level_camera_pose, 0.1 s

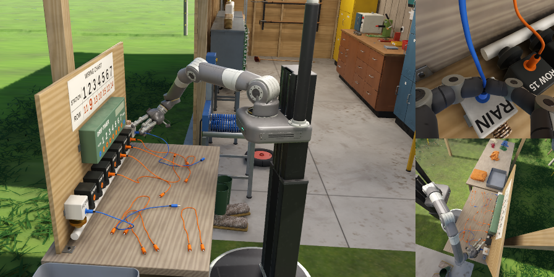R -362 886 2210, -62 66 -43, -5 -57 -82, 0, tips 0 -14 157, 30 112 167, 0 9 159, -30 112 166. Base. Camera 1005, 1 38 93, 100 -3 0
R409721802438566457495443418000t500500500i500500500m500500500r500500500 B500500500

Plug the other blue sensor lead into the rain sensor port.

R407721803438566458495443418000t500521486i500492505m500469475r500492505
